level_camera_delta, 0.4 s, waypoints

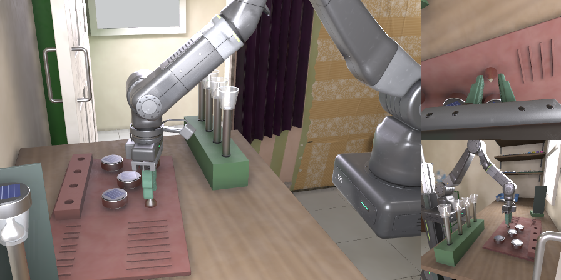R -125 477 842, 0 100 0, -6 0 -100, 25. Camera 527, 1 39 92, 100 -1 0

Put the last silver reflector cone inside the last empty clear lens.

R500502500500500500475
